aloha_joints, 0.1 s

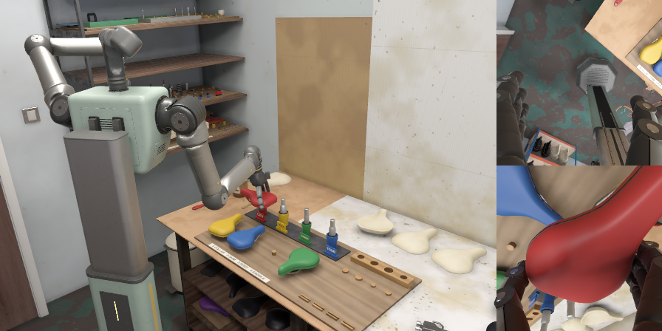R joints 8 6 13 96 -22 -99 -2, 514 -364 187, 7 -15 -99, 98 18 4, 118, tips 0 -69 145, 23 66 147, 0 66 147, -23 64 147. L joints 149 44 -128 117 -79 38 -118, 451 263 602, 0 0 -100, 0 -100 0, 126, tips 0 76 145, 23 -74 147, 0 -74 147, -23 -74 147. Torso joints 936. Base. Camera -1207 -859 1059, 89 29 -36, 29 -96 -5
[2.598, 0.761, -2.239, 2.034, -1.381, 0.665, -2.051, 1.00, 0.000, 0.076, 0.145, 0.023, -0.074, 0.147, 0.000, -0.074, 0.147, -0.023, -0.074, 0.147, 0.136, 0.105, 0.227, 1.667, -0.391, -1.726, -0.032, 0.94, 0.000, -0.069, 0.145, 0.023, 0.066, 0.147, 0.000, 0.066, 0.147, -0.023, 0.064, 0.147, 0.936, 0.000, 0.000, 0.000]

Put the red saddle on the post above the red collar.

[2.598, 0.761, -2.239, 2.034, -1.381, 0.665, -2.051, 1.00, 0.000, 0.076, 0.145, 0.023, -0.074, 0.147, 0.000, -0.074, 0.147, -0.023, -0.074, 0.147, 0.197, 0.100, 0.237, 1.610, -0.452, -1.711, -0.142, 0.82, 0.000, -0.045, 0.149, 0.023, 0.053, 0.149, 0.000, 0.053, 0.149, -0.023, 0.051, 0.150, 0.936, 0.000, 0.000, 0.000]
